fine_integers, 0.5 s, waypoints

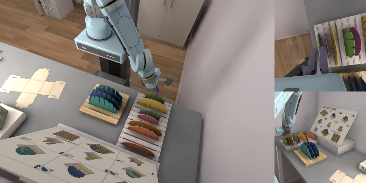R 369 468 892, 1 54 -84, 100 0 0, 8. Camera 779 448 1447, -56 -10 -82, -33 94 11
36938,46790,89177,-18992,-18940,-5665,800

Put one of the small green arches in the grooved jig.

36602,46769,86508,-18983,-18943,-5668,900
